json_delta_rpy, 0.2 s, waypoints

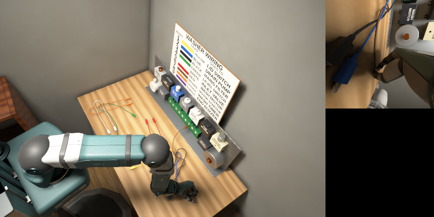R 471 -374 14, 6 -74 -67, 100 8 0, 0, tips 15 36 124, 17 57 125, 7 44 68. Base. Camera 110 -425 1134, 44 40 -80, 73 -68 7

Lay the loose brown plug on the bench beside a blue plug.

{"arm": {"position": {"x": -0.1, "y": 0.0, "z": 0.8}, "rotation": {"roll": 0.3, "pitch": -0.1, "yaw": -0.2}, "thumb": {"thumb_x": 1.7, "thumb_y": 14.5, "thumb_z": -5.1}, "index": {"index_x": 1.7, "index_y": -14.3, "index_z": -5.8}, "middle": {"middle_x": 0.0, "middle_y": 0.0, "middle_z": -3.0}}, "base": {"forward": 0.2, "left": 0.0, "turn_left": 0.0}}
